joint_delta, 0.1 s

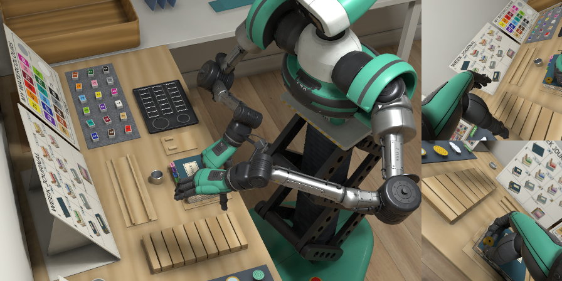R joints 31 27 -58 128 1 -102 66, 390 -39 54, 0 -1 -100, 99 -10 0, 14, tips 15 32 124, 24 62 125, 6 61 124, -10 43 56, -22 41 51. L joints 70 52 -58 106 84 -54 -9, 539 90 206, 12 -19 -98, -56 80 -22, 96, tips 15 12 123, 21 -106 124, 4 -106 125, -13 -107 122, -28 -104 102. Torso joints 243. Base. Camera 1242 1022 1553, -44 -56 -70, -79 61 1

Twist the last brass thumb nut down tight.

R503525506510532541460501t500499500i500501500m500501500r500500500l500500500 B500500500
